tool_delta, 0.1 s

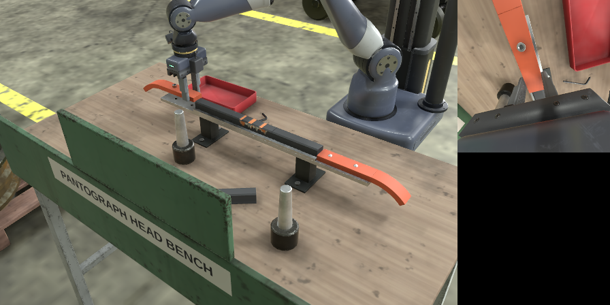R -137 621 1140, 1 100 0, 63 -1 77, 33. Base. Camera 744, -3 59 81, 100 5 0

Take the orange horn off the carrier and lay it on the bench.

R500499493500501500467 B500500500
